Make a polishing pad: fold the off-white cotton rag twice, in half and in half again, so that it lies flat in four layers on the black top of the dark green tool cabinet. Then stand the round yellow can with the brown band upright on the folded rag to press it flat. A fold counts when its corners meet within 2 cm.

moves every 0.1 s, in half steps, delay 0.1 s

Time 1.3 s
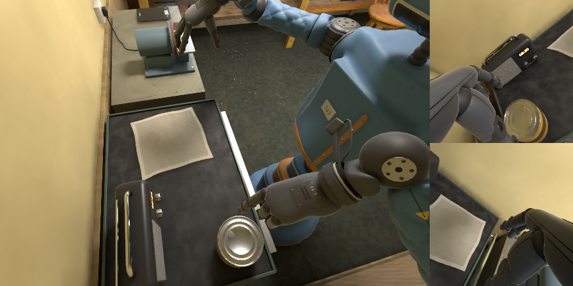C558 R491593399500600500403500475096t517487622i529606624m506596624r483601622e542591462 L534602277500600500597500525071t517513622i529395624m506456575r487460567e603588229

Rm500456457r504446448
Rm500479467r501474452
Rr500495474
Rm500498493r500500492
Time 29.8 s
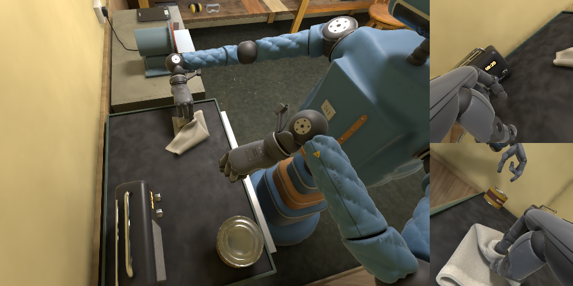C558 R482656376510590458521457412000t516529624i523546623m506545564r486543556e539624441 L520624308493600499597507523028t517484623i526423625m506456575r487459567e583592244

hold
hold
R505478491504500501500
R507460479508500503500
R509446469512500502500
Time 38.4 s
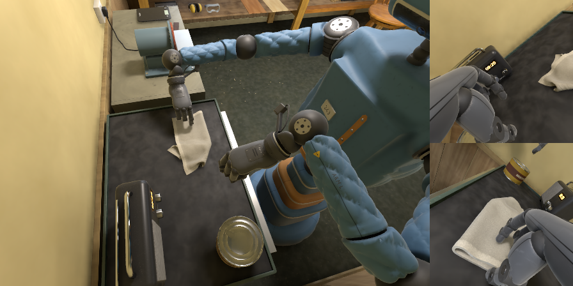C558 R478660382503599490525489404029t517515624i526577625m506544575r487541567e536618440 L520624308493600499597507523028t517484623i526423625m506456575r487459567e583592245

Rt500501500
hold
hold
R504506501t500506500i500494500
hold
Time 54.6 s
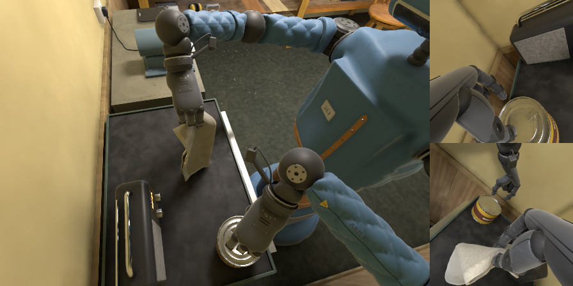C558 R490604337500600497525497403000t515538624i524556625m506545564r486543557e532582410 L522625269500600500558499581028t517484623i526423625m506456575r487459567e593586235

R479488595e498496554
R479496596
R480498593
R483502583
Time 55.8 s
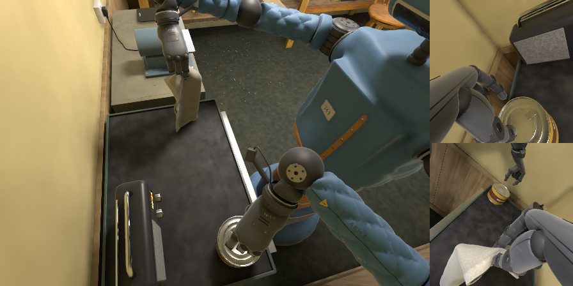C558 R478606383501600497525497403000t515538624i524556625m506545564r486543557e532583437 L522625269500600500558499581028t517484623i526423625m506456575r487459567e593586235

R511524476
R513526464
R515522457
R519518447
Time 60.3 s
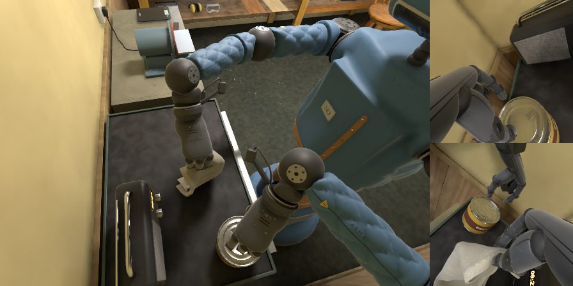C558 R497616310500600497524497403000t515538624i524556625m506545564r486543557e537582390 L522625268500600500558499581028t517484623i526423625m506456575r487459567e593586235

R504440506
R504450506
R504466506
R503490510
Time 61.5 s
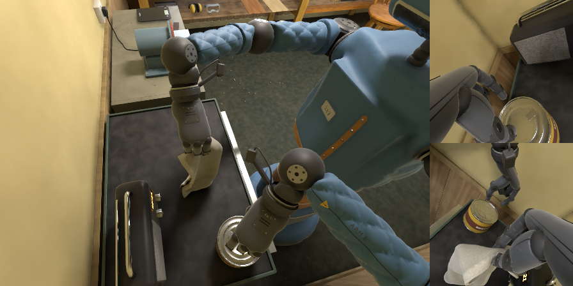C558 R495611317500600498524498403000t515538624i524556625m506545564r486543557e535581396 L522625268500600500558499581028t517484623i526423625m506456575r487459567e593586235

R489516562
R488514564
R488514564
R488516564
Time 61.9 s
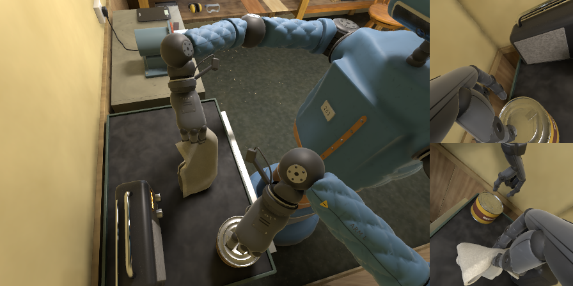C558 R492615329500600497524497403000t515538624i524556625m506545564r486543557e531584409 L522625269500600500558499581028t517484623i526423625m506456575r487459567e593586235

R486520563
R487524561
R489528560
R489528562e499518538
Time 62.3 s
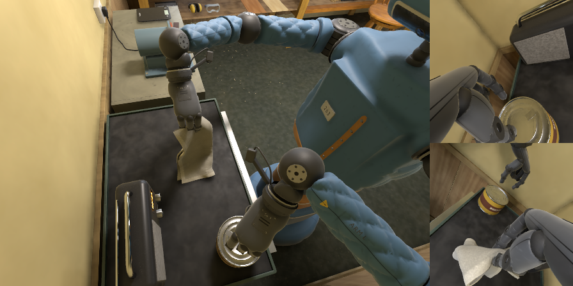C558 R488620342500600497524497403000t515538624i524556625m506545564r486543557e530588420 L522625269500600500558499581028t517484623i526423625m506456575r487459567e593586235

R487530561e502514537
R488530559e504514536
R488532557
R489534555
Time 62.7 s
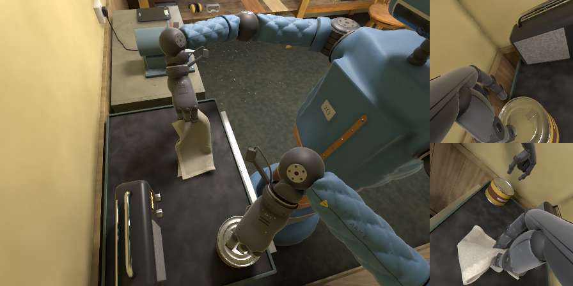C558 R485627355500600497524497403000t515538624i524556625m506545564r486543557e531592430 L522625269500600500558499581028t517484623i526423625m506456575r487459567e593586235

R489538555
R490540554
R490542552
R490542552
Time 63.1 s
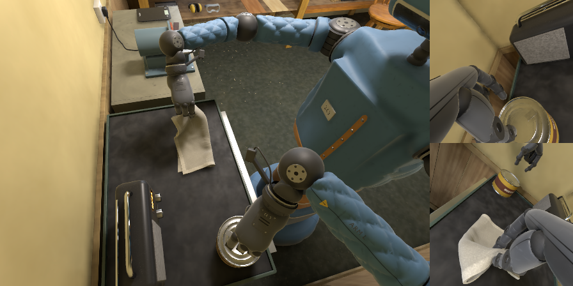C558 R482635367500600497524497403000t515538624i524556625m506545564r486543557e532597437 L522625269500600500558499581028t517484623i526423625m506456575r487459567e593586235

R490540552
R492536548
R494534542
R492530542e501510504
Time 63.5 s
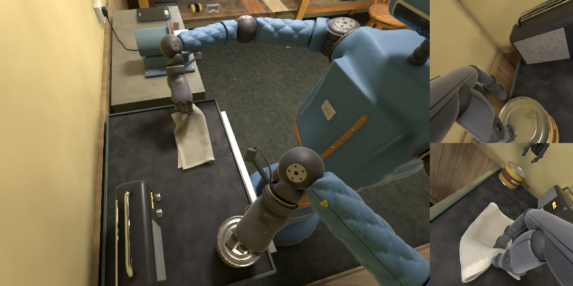C558 R480645378500600497525497403000t515538624i524556625m506545564r486543557e534602443 L522625269500600500558499581028t517484623i526423625m506456575r487459567e593586235

R492530542e499508502
R493526538e501506503
R496524530
R498512516
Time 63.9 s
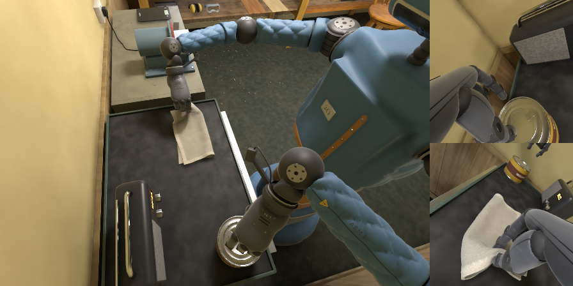C558 R477652387501600497525497403000t515538624i524556625m506545564r486543557e535604445 L522625269500600500558500581028t517484623i526423625m506456575r487459567e593586235

R502502505
hold
hold
hold
hold
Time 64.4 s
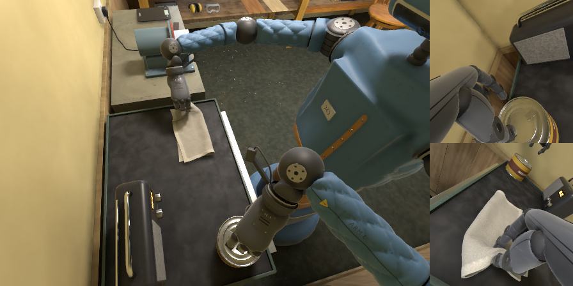C558 R477654389500600497524497403000t515538624i524556625m506545564r486543557e535604446 L522625269500600500558500581028t517484623i526423625m506456575r487459567e593586235

R503496499
R503496497
R503496497
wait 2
L497498514497506501500t500498500i500502500
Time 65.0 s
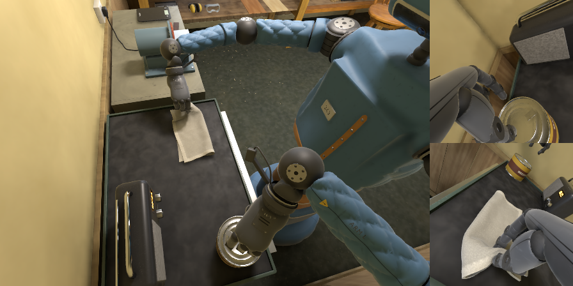C558 R477654388500600497524497403000t515538624i524556625m506545564r486543557e535604445 L522625269500600500558500581028t517484623i526423625m506456575r487459567e593586235

L490500528497514501500t500495500i500505500
L480504546499524502500
L474504556499530504500t500496500i500504500
L472504562497534503500i500503500
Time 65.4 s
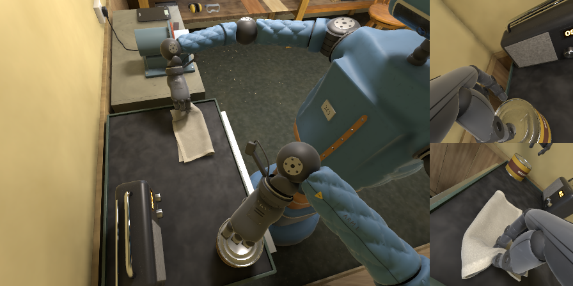C558 R477654388500600497524497403000t515538624i524556625m506545564r486543557e535604445 L519625274500600499566501575023t517481623i526427625m506456575r487459567e591586237

L473504565497536503500t499500500i500501500e475498523
L471504564499536504500t500498500i500503500
L471502564498536506500t500493499i499508498m500500498r500500498
L472504567497536503500t500499500i500499500m500500501r500501500
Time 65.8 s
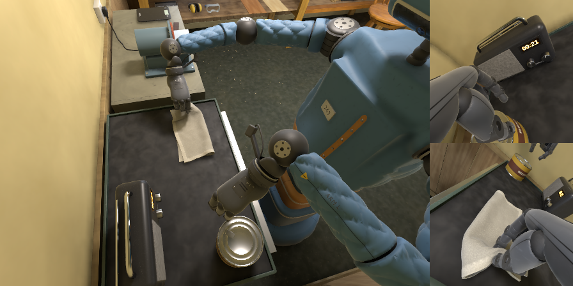C558 R477654388500600497524497403000t515538624i524556625m506545564r486543557e535604445 L512627288497600498583504555020t517479623i526429625m506456575r487459567e585586242

L471504564497536503500i500497500m500500501
L470506560499536504500m500500501r500500501
L474508555499536504500e481504523
R503498497 L477510547499536504500
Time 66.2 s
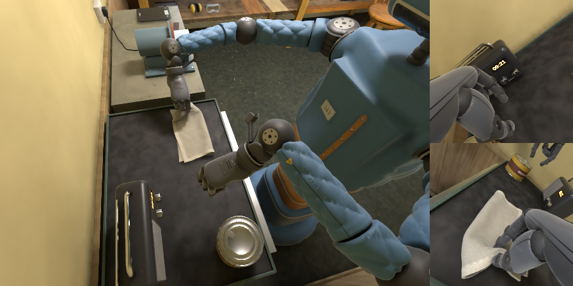C558 R476654388500600497524497403000t515538624i524556625m506545564r486543557e535604445 L505628302494600496595507530019t517478623i526429625m506456575r487460567e580588248

R504498495 L478512539498536506500
R506498496 L479516535498536506500
R506496496 L480514533499536504500
L480514533499536504500
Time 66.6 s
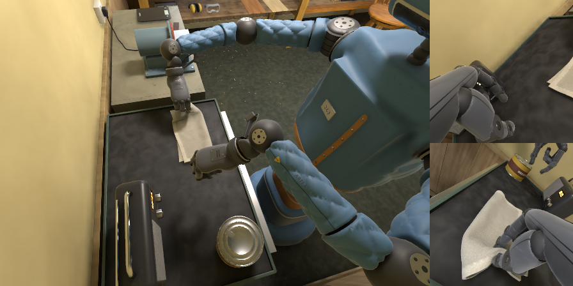C558 R477654388500600497525497403000t515538624i524556625m506545564r486543557e535604445 L499632311490599496599510503019t517478623i526429625m506456575r487460567e577590251

R503496497 L480512531499536504500
R504496495 L480512531497536503500
L480514531497536503500
R503496497 L480514533499536504500
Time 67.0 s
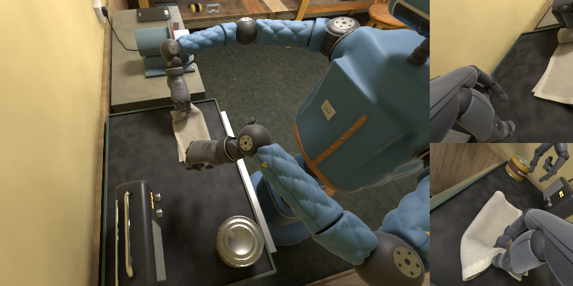C558 R477654387500600497524497403000t515538624i524556625m506545564r486543557e535604445 L494635319488599498596511475019t517478623i526429625m506456575r487460567e575593254

R503496497 L480512531499536504500e486508523
R506498496 L480514531497536503500
L480514531497536503500
R505496498 L480514533499536504500
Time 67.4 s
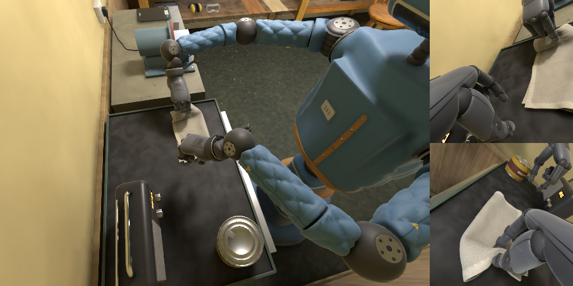C558 R477654386500600497525497403000t515538624i524556625m506545564r486543557e535604445 L489639326485599499586512450019t517478623i526429625m506456575r487460567e572595259

R503496497 L478514532498536506500
R504496495 L478514532496536505500
L480518531497536503500
R504498495 L487530525499532504500
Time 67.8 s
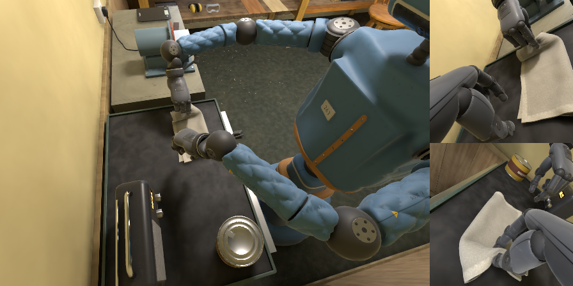C558 R477654386500600497524497403000t515538624i524556625m506545564r486543557e535604445 L483643333483599502569513429019t517478623i526429625m506456575r487460567e568599267

R505498493 L493546514499528504500
R506496494 L498546506499522504500
R506496494 L502538501499516504500
L505520498
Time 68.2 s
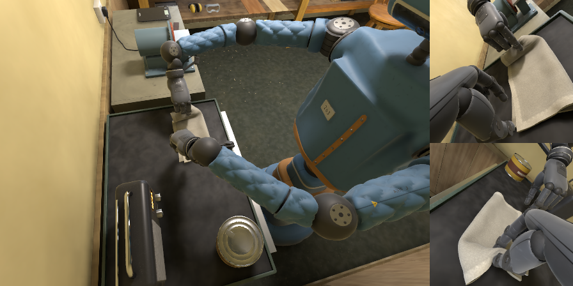C558 R477654385500600497524497403000t515538624i524556625m506545564r486543557e535605444 L480651338482598505552513416019t517478623i526429625m506456575r487460567e566606275

L505506498
hold
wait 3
L505494498
hold
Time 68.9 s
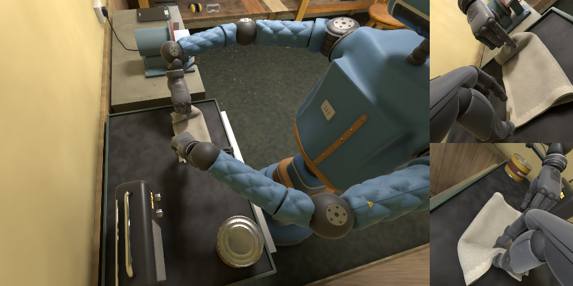C558 R477654385500600497524497403000t515538624i524556625m506545564r486543557e535605444 L481655338481598505549514414019t517478623i526429625m506456575r487460567e566608276

hold
L503498497
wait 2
L504506499
L504518499499500497500
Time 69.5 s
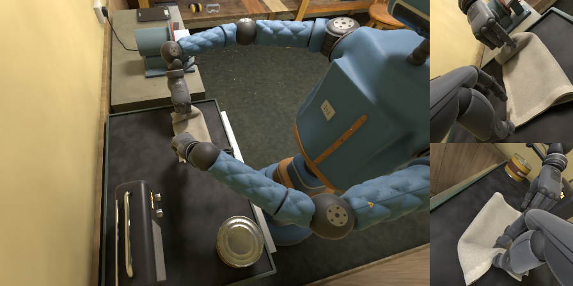C558 R477654384500600497524497403000t515538624i524556625m506545564r486543557e535605444 L481654337481598505549514414019t517478623i526429625m506456575r487460567e566608275

L506524500
L506520500
L504510499e497500508
hold
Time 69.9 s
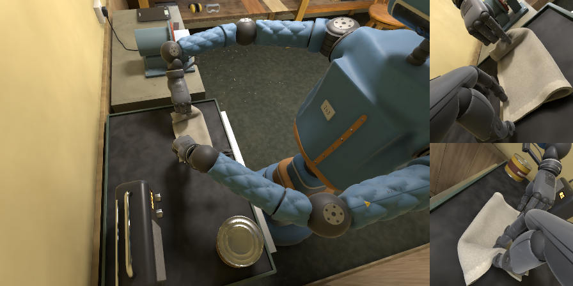C558 R477654385500600497524497403000t515538624i524556625m506545564r486543557e535605444 L481659337482598504549512414019t517478623i526429625m506456575r487460567e566611277

hold
hold
Lt500497500i500502500
Lt500495500i499504500
hold
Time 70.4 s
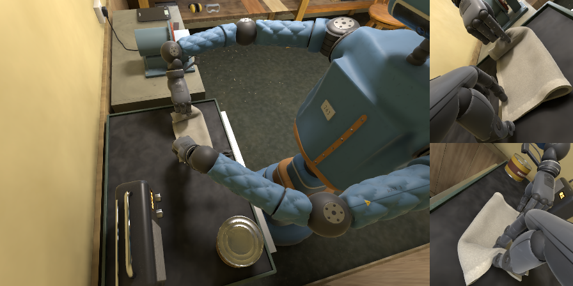C558 R477654385500600497524497403000t515538624i524556625m506545564r486543557e535605444 L481660337482598504549512414019t517478623i526429625m506456575r487460567e566610277

Lt500496500i499504500
Lt500496500i499504500
Li500504500
Lt500497500i500504500
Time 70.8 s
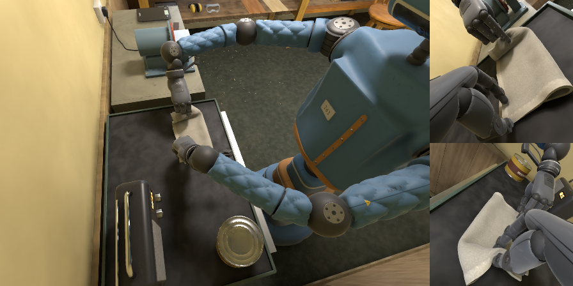C558 R478654385500600497524497403000t515538624i524556625m506545564r486543557e535605444 L481660337482598504549512414011t517472623i525434625m506456575r487460567e566610277

Lt500497500i500504500
Lt500496500i500504500
Li500505500
Lt500496500i500505500
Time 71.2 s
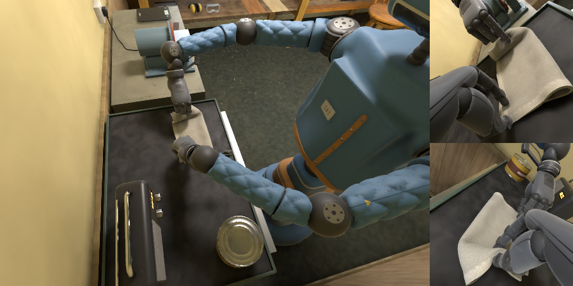C558 R478654385500600497524497403000t515538624i524556625m506545564r486543557e535605444 L481660338482598504549512414005t517469623i525438625m506456575r487460567e566610277

Lt500496500i500505500
Lt500496500i499505500
Lt500496500i499506500
Lt500496500i499506500
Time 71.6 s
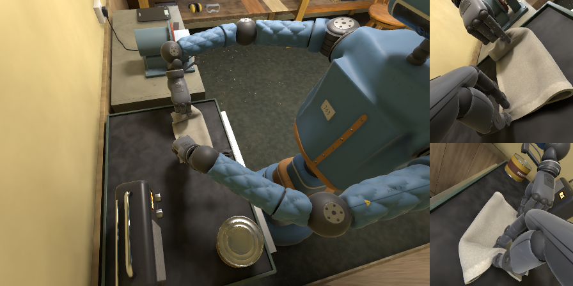C558 R478654385500600497524497403000t515538624i524556625m506545564r486543557e535605444 L481660338482598504549512414000t517464623i524443625m506456575r487460567e566610277

Lt500496500i499507499
Lt500495500i499508498
Lt500494500
Li500504499
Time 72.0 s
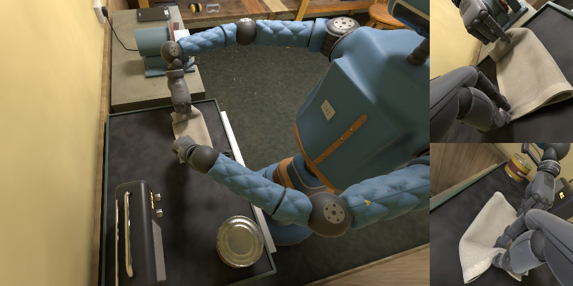C558 R478654385500600497524497403000t515538624i524556625m506545564r486543557e535605444 L481660338482598504549512414000t516463624i524447626m506456575r487460567e566610277

Lt501492497i499509497m500500499r500500499
Lt502486495i499514494m500500497r500500497
Lt502483493i498518492
Lt503483494m500500497r500500497
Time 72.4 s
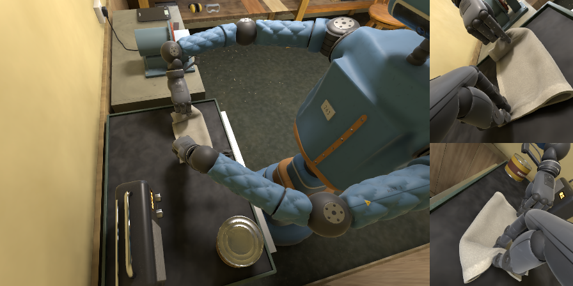C558 R478654385500600497524497403000t515538624i524556625m506545564r486543557e535605444 L481660337482598504549512414000t516462624i524449625m506456574r487460566e566610277

Lm500500497r500500497
Lm500500497r500500497
Lm500500497r500500497
Lm500500497r500500497
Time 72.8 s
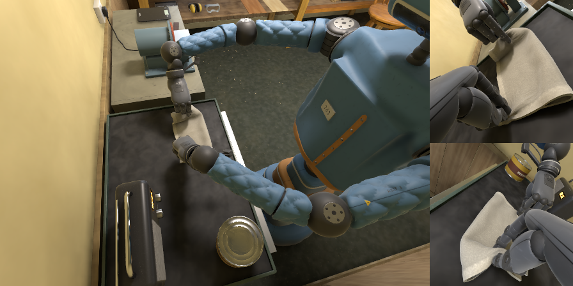C558 R478654385500600497524497403000t515538624i524556625m506545564r486543557e535605444 L481660337482598504549512414000t513456622i523454623m506456570r487460561e566610277

Lm500500497
Lm500500497r500499497
L503498497m500500497
L499498497m500500497
L492498497m500499498r500499499
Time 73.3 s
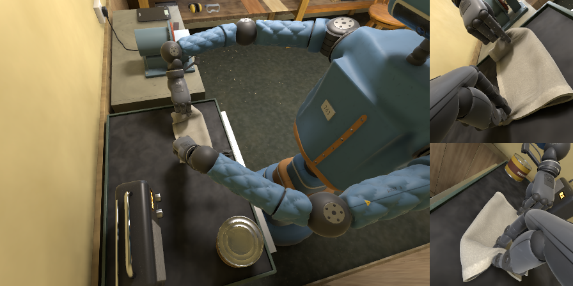C558 R478654385500600497524497403000t515538624i524556625m506545564r486543557e535605444 L481660337482598504549512414000t513456622i523454623m506456565r487459557e566610277

L490498499
L491498497r500499499
L492496499
L492496497
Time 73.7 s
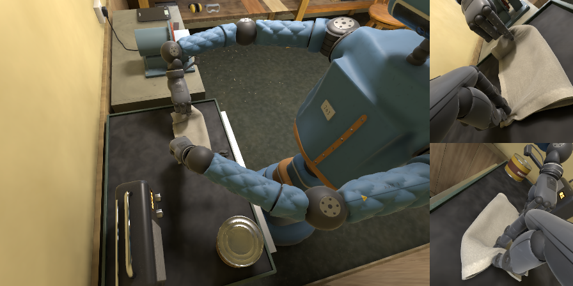C558 R477654385500600497524497403000t515538624i524556625m506545564r486543557e535605444 L478660337482598504549512414000t513456622i523454623m506455564r486458557e565610280

hold
hold
hold
L503484497
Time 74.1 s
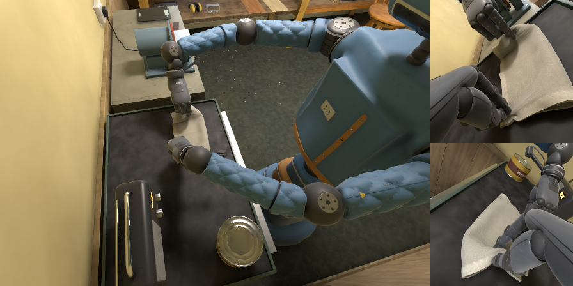C558 R478654384500600497524497403000t515538624i524556625m506545564r486543557e535605444 L477660337482598504549512414000t513456622i523454623m506455564r486458556e565610282

L502472494
L504466489
L507468481
L505470479
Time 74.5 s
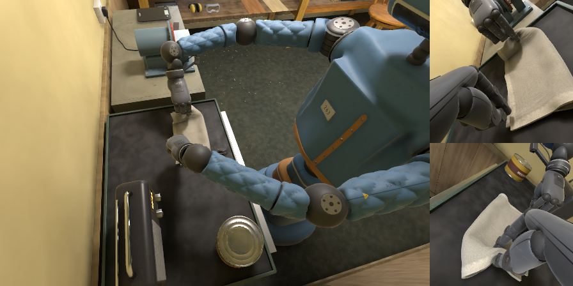C558 R477654385500600497524497403000t515538624i524556625m506545564r486543557e535605444 L477655335482598504549512414000t512456622i523454623m506455564r486458556e565608281

L505476480
L504484489t505490497i499508497
hold
Lt505491497i499507497r500500501
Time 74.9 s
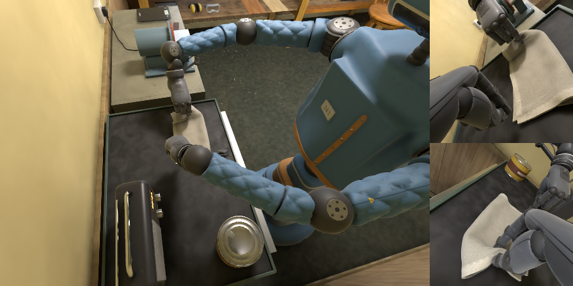C558 R478654384500600497524497403000t515538624i524556625m506545564r486543557e535605444 L477651332482598504549513414000t512456622i523453624m506455564r486458556e565606278

Lt505500500i500499500m500500501
Lt504503501i501496501m500501505r500501504
Lt504501500i500499500m500501507r500502506
R503494499 L507496498500502500500t503498499i500501499m500501505r500501505
R505484493496500499500 L513488488498506499500r500500502
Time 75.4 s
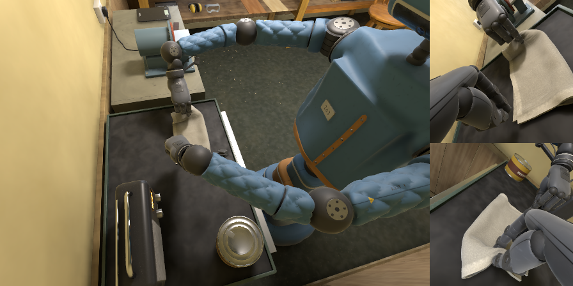C558 R478654385500600497524497403000t515538624i524556625m506545564r486543557e535605444 L477651332482598504549512414000t514458623i524451624m506456568r487459560e565606278

R509470486492500497500 L520478473499508497500i500501500
R512454479488498498500 L530466458499512497500m500500499r500500499
R512440472484498497500 L540458446498518495500
R513434469482500496500 L545452439496522494500
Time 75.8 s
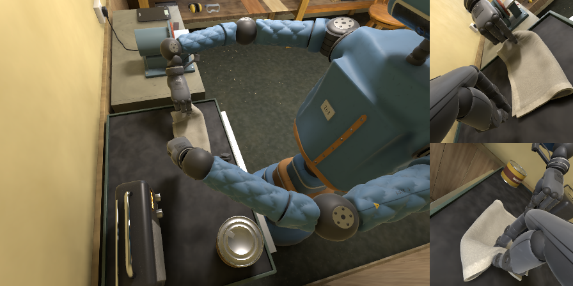C558 R478649382502600492525492404000t515538624i524556625m506545564r486543557e535604444 L480647327484599504544511411000t513458622i524451624m506456570r487459562e567604273

R514432467482500496500 L547452438496522494500t502499499e514474460
R515428463480500495500 L549454434498522493500e516474461
R517426453479500495500 L550458431498524493500
R517428445477500494500 L551464427496526492500
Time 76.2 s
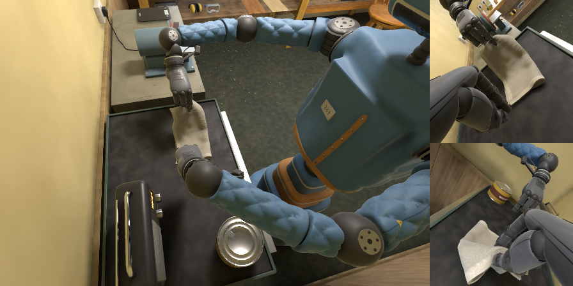C558 R481634374505597478525478406000t515539624i524556626m506545564r486543557e534601444 L490637314488599504529507405000t513458622i524451624m506456569r487459561e571599262

R519428441477498494500e492488474 L551468427494526492500i500499500
R519426439477500494500e492488474 L553470428496526492500
R520426437475500493500e492494469 L553470428496524492500
R521432435475500493500e492496468 L553472428496524492500t502499500
